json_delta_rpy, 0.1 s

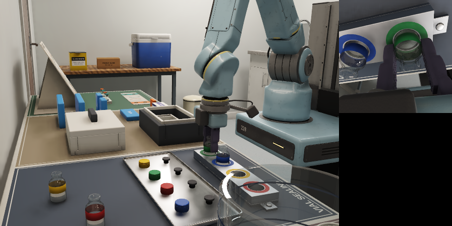R 419 189 43, 0 -1 -100, -1 -100 1, 28. Camera 778 872 308, -33 -91 -23, -94 34 1

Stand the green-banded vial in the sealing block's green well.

{"arm": {"grip": 0.01}}
